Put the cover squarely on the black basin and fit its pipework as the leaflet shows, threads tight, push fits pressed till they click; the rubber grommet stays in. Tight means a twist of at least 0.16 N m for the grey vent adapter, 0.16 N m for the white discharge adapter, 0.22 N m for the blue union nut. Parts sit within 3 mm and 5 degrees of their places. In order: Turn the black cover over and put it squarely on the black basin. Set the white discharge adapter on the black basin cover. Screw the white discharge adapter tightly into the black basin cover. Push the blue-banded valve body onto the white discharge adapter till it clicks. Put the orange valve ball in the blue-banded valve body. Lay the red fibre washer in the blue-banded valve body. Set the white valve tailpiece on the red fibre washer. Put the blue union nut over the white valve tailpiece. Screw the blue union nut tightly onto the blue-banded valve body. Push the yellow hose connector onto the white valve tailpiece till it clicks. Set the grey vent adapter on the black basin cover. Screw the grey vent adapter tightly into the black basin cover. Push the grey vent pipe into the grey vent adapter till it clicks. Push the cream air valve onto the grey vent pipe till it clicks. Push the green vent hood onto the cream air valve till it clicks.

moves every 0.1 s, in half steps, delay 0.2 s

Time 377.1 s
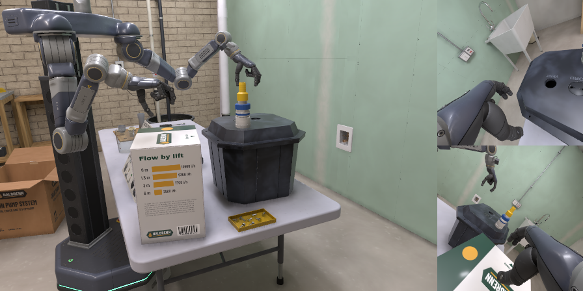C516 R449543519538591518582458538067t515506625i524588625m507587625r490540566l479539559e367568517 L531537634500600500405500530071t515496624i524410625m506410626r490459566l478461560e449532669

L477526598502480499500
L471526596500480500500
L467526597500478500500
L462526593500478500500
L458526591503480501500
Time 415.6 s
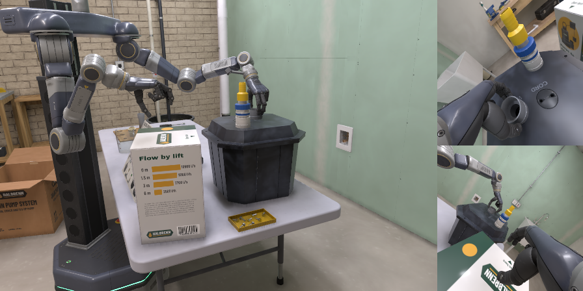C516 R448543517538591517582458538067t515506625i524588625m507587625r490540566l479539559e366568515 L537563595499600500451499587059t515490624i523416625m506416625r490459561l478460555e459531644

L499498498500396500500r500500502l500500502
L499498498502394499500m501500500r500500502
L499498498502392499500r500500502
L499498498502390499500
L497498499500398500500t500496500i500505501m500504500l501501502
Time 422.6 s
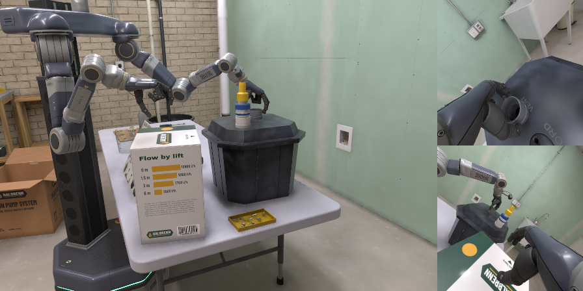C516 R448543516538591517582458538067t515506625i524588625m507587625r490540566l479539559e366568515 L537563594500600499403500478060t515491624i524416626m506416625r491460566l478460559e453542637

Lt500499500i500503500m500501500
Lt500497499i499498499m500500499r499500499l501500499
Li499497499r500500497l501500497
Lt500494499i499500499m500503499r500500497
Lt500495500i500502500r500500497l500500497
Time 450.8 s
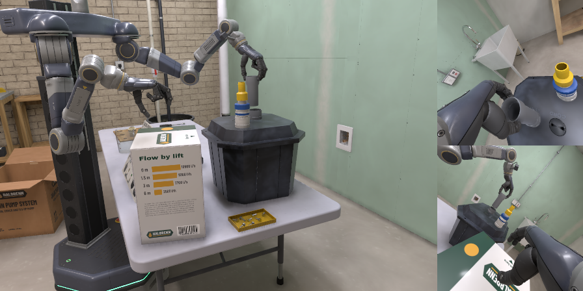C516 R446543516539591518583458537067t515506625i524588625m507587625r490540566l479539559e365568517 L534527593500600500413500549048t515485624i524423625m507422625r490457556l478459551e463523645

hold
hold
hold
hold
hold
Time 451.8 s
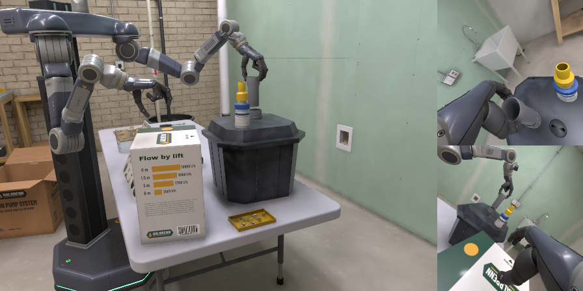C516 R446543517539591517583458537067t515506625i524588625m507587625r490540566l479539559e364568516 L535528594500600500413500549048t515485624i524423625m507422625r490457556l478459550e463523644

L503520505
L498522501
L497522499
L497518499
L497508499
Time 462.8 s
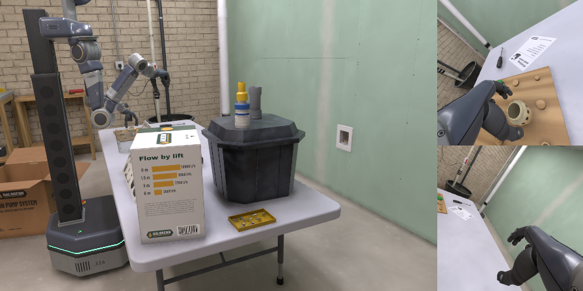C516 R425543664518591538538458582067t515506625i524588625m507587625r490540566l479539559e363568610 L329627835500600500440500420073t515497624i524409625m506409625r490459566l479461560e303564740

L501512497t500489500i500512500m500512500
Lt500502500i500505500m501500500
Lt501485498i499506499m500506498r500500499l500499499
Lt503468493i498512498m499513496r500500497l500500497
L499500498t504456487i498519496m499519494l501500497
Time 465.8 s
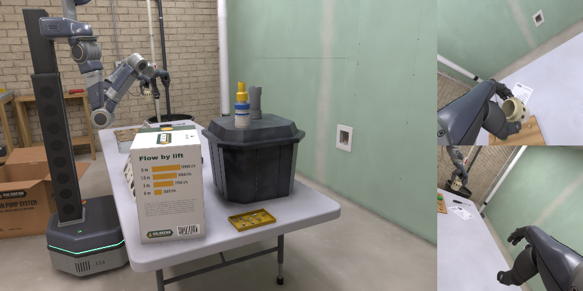C516 R425543664518591538538458582067t515506625i524588625m507587625r490540566l479539559e363568610 L372562814500600500416500446049t515485624i524422625m506422625r490458556l478459551e308558754

L584444456499514498500
L584444456499514498500
L584444456500514500500
L584444456500512500500
L583446455500512500500
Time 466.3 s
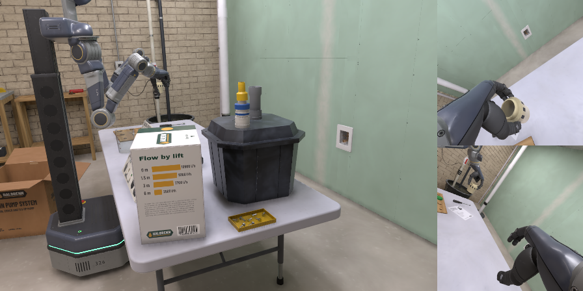C516 R425543664518591538538458582067t515506625i524588625m507587625r490540566l479539559e363568610 L396547802500600500409500458049t515485624i524422625m506422625r490458556l478459551e319549766

L583446455501514497500
L584444456501514497500
L582444457500512500500e566440515
L581444456500512500500
L581444456501512497500
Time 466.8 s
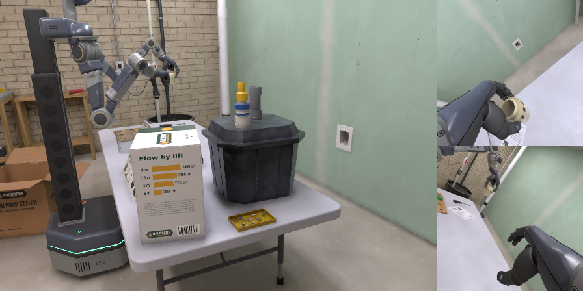C516 R425543664518591538538458582067t515506625i524588625m507587625r490540566l479539559e363568610 L420533790499600500405500469049t515485624i524422625m506422625r490458556l478459551e337536773

L579446457501512497500
L566456465502510499500
L548466474502508499500
L524480485
L504492495499500498500
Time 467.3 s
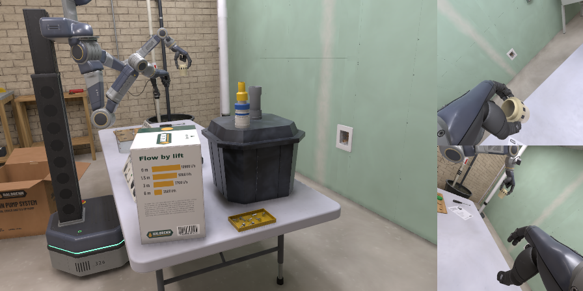C516 R425543664518591538538458582067t515506625i524588625m507587625r490540566l479539559e363568610 L441519780499600500402500480049t515485624i524422625m506422625r490458556l478459551e355519772

hold
hold
hold
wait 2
L497500499
hold
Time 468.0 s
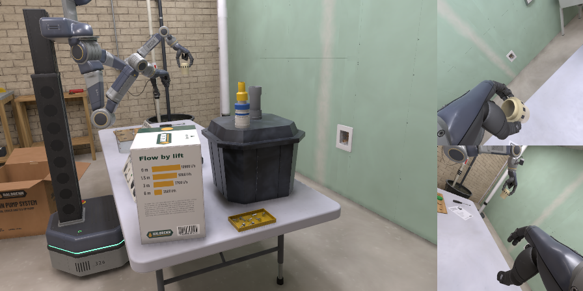C516 R425543664518591538538458582067t515506625i524588625m507587625r490540566l479539559e363568610 L443518779500600500402500480049t515485624i524422625m506422625r490458556l478459551e358517771

L497498499
hold
hold
B501498497
B505492489
B510482477
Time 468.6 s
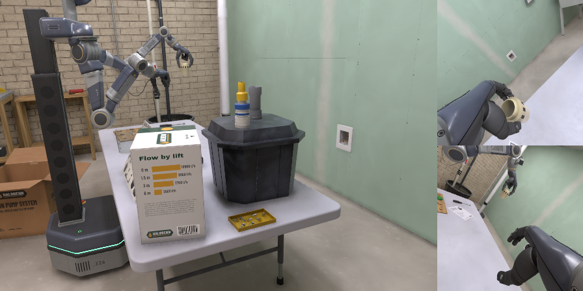C516 R425543664518591538538458582067t515506625i524588625m507587625r490540566l479539559e363568610 L442518779500600500402500481049t515485624i524422625m506422625r490458556l478459551e358517772

B515473465
B519464454
B522457445
B525451437
B526447431
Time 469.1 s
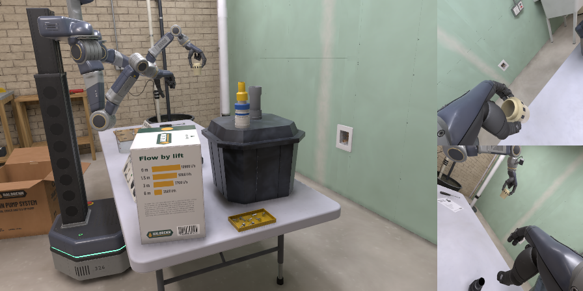C516 R436543640523591535549458577067t515506625i524588625m507587625r490540566l479539559e368568597 L468518751500600500400500493049t515485624i524422625m506422625r490458556l478459551e379517758

B528444427
B528442426
B528442425
B528444427
B527447431
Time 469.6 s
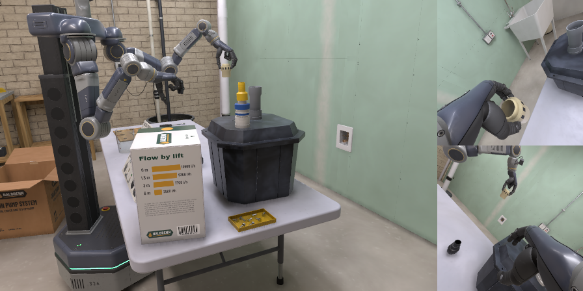C516 R450543583531591528568458561067t515506625i524588625m507587625r490540566l479539559e372568561 L511518681500600500402500520049t515485624i524422625m506422625r490458556l478459551e426517713

B524451437
B521458445
B518465454
B515473464
B510482476
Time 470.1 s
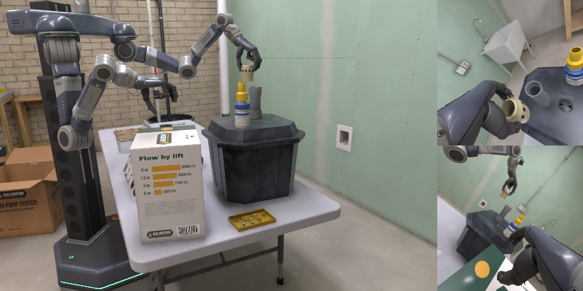C516 R448543530537591520580458542067t515506625i524588625m507587625r490540566l479539559e367568526 L532518610500600500410500544049t515485624i524422625m506422625r490458556l478459551e458517660

B505491488
hold
hold
hold
hold
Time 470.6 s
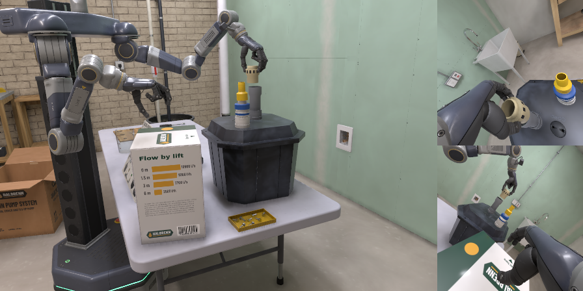C516 R446543517539591518583458537067t515506625i524588625m507587625r490540566l479539559e364568516 L534518592500600500413500549049t515485624i524422625m506422625r490458556l478459551e465517642

hold
hold
hold
hold
L503504505
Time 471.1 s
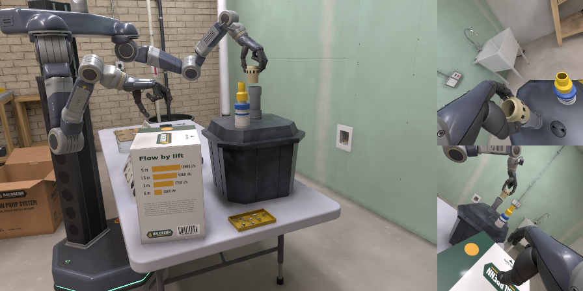C516 R446543517539591517583458537067t515506625i524588625m507587625r490540566l479539559e364568516 L534518592500600500413500549049t515485624i524422625m506422625r490458556l478459551e465517642

L508510509
L509514511
L508516509
L503520505
L498522501
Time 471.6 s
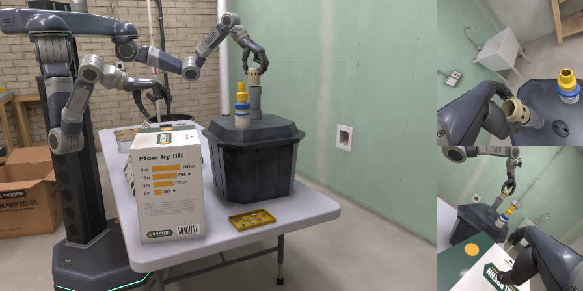C516 R446543517539591517583458537067t515506625i524588625m507587625r490540566l479539559e364568516 L536521594500600500413500549049t515485624i524422625m506422625r490458556l478459551e465518643

L497522499
L497516499i497524495r500499500
L497512499
hold
hold
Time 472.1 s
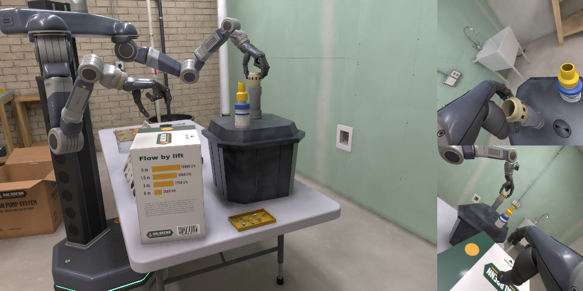C516 R446543517539591517583458537067t515506625i524588625m507587625r490540566l479539559e364568516 L536525595501600500413501549049t515485624i524422625m506422625r490457556l478459551e463521643

L498522501
L497532499
L500534500
L499538503
L499546503
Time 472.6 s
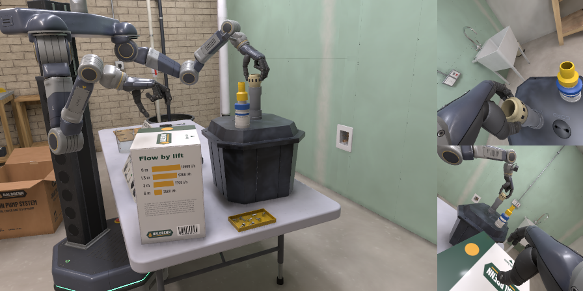C516 R446543517539591517583458537067t515506625i524588625m507587625r490540566l479539559e364568516 L536527594501600499413501549049t515486624i524422625m506422625r490457556l478459551e463523643

L499554503
L502556503
hold
L500552504
hold
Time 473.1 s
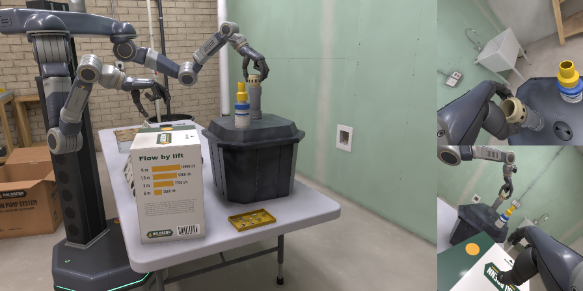C516 R445543517539590517582457537067t515506625i524588625m507587625r490540566l479539559e364568516 L536528594504600499413504549049t514487624i524423625m506423624r490457556l478459551e462524643

L500552504t506450482i497525494m500523494
L500558504t507445477i497528492m500525492
L500566504t507444476m500526491
hold
L500564504i497528492m499526492
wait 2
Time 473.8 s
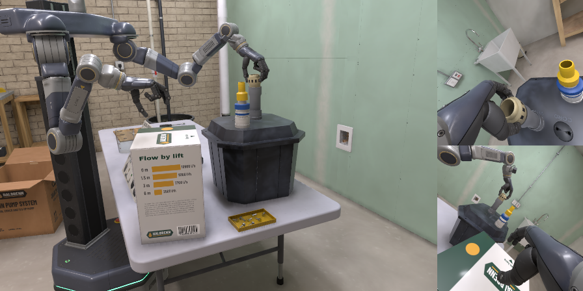C516 R445542517539590517582457537067t515506625i524588625m507587625r490540566l479539559e364568516 L536529594505600498413505549048t514487624i524424625m506424623r490457556l478459551e462525643

L500570504
L500576504
hold
L500564504
hold
hold
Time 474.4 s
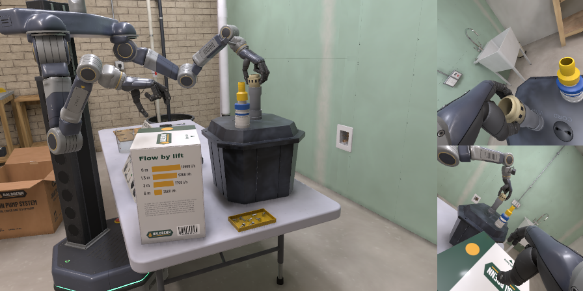C516 R445542517539590517582457537067t515506625i524588625m507587625r490540566l479539559e364568516 L537531594504600498413505549047t512486624i525424625m505424623r490457556l478459551e461526643

L499546503
L499530503t506456486i497521495m500520495
L499516503t502484498i499508499m500507499
L498504504t500501500i500499500m500499500
L497502502t500502500i500498500m500498500
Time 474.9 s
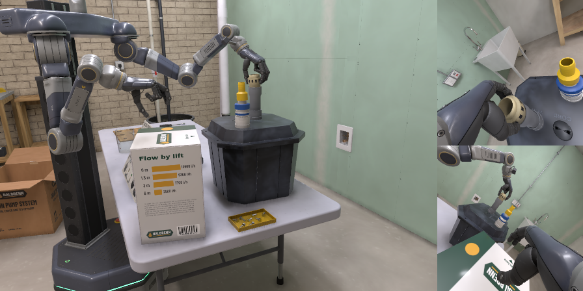C516 R446543517539591517583458537067t515506625i524588625m507587625r490540566l479539559e364568516 L537531594503600499413503549048t512487624i525424625m505424623r490457556l478459551e461526643

L495502503t500502499i500497500m500497500
Lt500503499i500496500m500497500
L497496502t501509500i499489500m500488501r500502503l500500503
L497484499t502506501i499490501m501489502r500503504l500501503
L497472499t502502501i499495500m501493501r500502506l501502506
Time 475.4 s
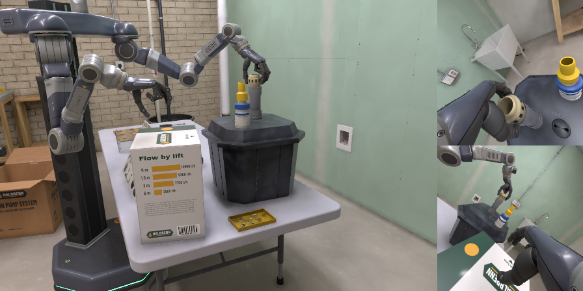C516 R446543517539591517583458537067t515506625i524588625m507587625r490540566l479539559e364568516 L537531595500600500413500549057t512491623i525418625m505419623r490457556l478459551e462525643

L497466499t502498501i499501500m501501501l501501503e509474504
L497468499l500500503
L498480501r500500502l500500502
Lr500500502
Lr500500502
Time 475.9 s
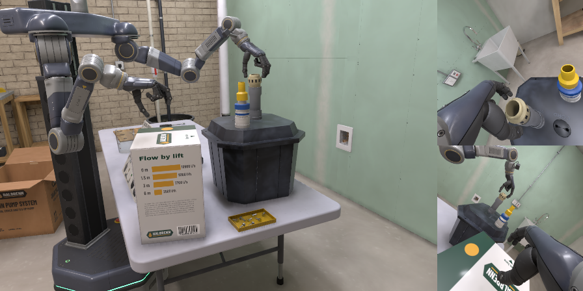C516 R446543517539591517583458537067t515506625i524588625m507587625r490540566l479539559e364568516 L537524595500600500413500549067t515494625i524412625m507412625r490460563l478460557e464520643

L497500499r500500502l501500501
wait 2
L495496496l500501501
L493492493t500497500i500505500m500504500
Lt500489500i500513500m500512500
Li500512500m500512500
